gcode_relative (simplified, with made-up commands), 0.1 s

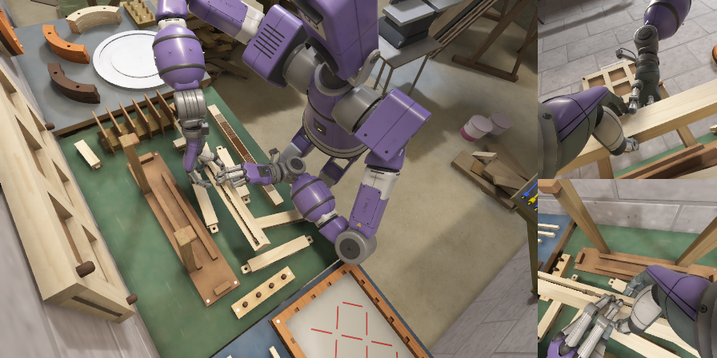R 401 -90 162, -40 58 -71, 81 -15 -57, 46, tips 15 16 124, 24 77 125, 6 77 125, -10 40 66. L 392 -65 152, 78 -44 -45, -47 6 -88, 41, tips 14 -18 124, 25 -74 125, 6 -73 125, -10 -43 56. Base. Camera 689 253 927, -45 -26 -85, -70 70 15

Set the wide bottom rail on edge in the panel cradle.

T1 G91 G1 X0.0 Y0.0 Z0.0 A0.0 B0.0 C0.0 S45.5
T1 M100 (thumb) -0.1 1.6 0.0
T1 M100 (index) 0.0 -1.2 -0.1
T1 M100 (middle) 0.0 -1.6 0.0
T2 G91 G1 X0.0 Y0.0 Z0.0 A0.0 B0.0 C0.0 S26.1
